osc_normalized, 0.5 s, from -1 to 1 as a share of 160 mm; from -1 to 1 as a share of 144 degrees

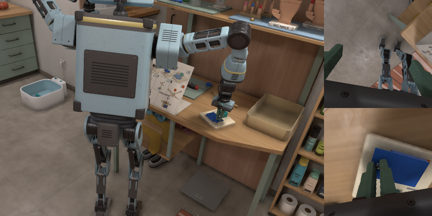R 47 -564 56, 2 2 -100, 44 90 3, 8. L 380 261 358, 0 0 -100, 0 -100 0, 110. Base. Camera -1281 -305 900, 85 4 -53, 10 -99 8

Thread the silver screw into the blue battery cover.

[0.001, 0.002, -0.023, -0.002, 0.003, -0.038, 0.90, 0.000, 0.000, 0.000, 0.000, 0.000, 0.000, -1.00, 0.000, 0.000, 0.000]
